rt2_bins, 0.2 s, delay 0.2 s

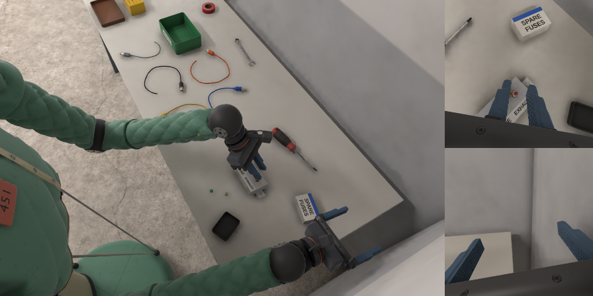R 787 -241 141, 100 0 -7, 2 -98 20, 110. L 647 22 94, 35 -43 -83, -77 -63 0, 24. Camera 385 -319 908, 20 48 -85, 92 -39 0

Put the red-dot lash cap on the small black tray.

0 128 128 128 128 128 128 0 128 127 126 128 128 128 199
